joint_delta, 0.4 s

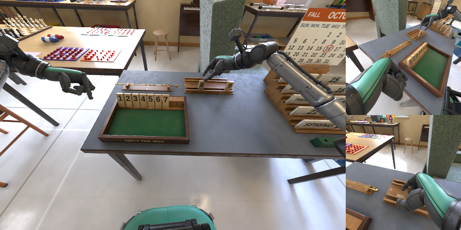R joints 74 53 -46 91 73 -56 46, 682 -205 91, 5 57 -82, 99 -11 -1, 16, tips 15 25 125, 15 69 126, 7 44 74, -10 40 66, -22 40 59. L joints 68 42 -21 66 97 -102 -10, 573 272 84, -53 -48 -70, -75 64 13, 0, tips 21 -44 81, 18 -48 125, 6 -43 74, -10 -40 66, -22 -39 60. Torso joints 115. Base. Head -5 33. Camera 220 -8 386, 63 -7 -77, -8 -100 3

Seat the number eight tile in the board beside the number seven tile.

R468491494484493536479489t500506500i501491500m500500499r500500499l500500499 L500500500501500500500500t500500500i500500500m500500500r500500500l500500500 B500500500
